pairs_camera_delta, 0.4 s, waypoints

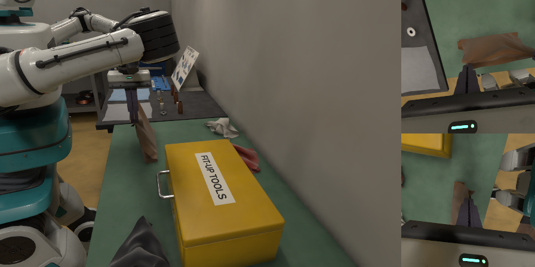R -234 -52 818, -2 89 46, -97 9 -23, 2. L -289 -149 980, -3 88 47, 24 46 -85, 2. Base. Camera 511, 3 -89 -46

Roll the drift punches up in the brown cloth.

R: position x=-38 y=+29 z=+4 rotation rx=+0.0 ry=-0.1 rz=+0.2 grip=-2 | L: position x=-38 y=+31 z=+6 rotation rx=-0.1 ry=-0.1 rz=+0.2 grip=+1 | base forward=+0 left=+0 turn_left=+0.0
